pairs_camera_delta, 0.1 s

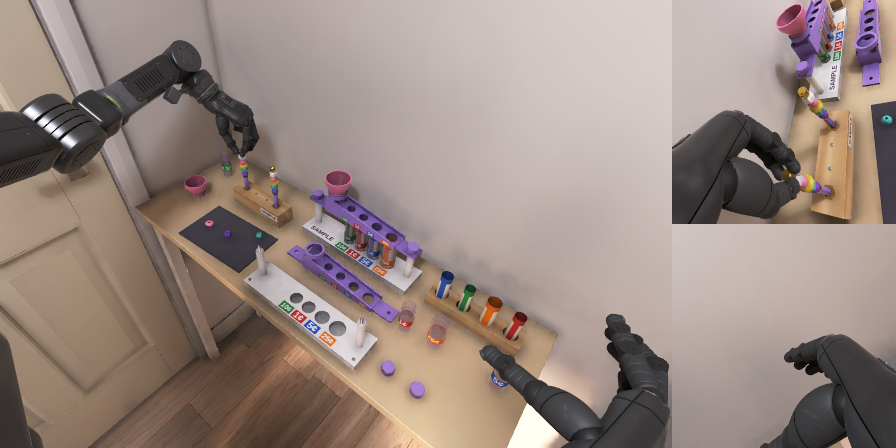R 206 113 358, -4 -44 90, 97 -24 -7, 96, tips 15 -12 123, 21 106 124, 4 106 125, -13 107 122, -28 104 102. L -233 -180 920, -2 74 68, -100 -7 5, 3, tips 15 -38 124, 24 -54 125, 5 -57 125, -10 -42 56, -22 -42 51. Base. Camera 659, 2 -73 -68

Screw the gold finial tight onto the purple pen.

R: position x=+0 y=+0 z=+0 rotation rx=+0.1 ry=+0.0 rz=+0.0 | L: position x=+0 y=+0 z=+0 rotation rx=+0.4 ry=-1.8 rz=-2.1 grip=+1 thumb thumb_x=+0 thumb_y=+1 thumb_z=+0 index index_x=+0 index_y=-1 index_z=+0 middle middle_x=+0 middle_y=-1 middle_z=+0 ring ring_x=+0 ring_y=+0 ring_z=+0 little little_x=+1 little_y=+1 little_z=+0 | base forward=+0 left=+0 turn_left=+0.0
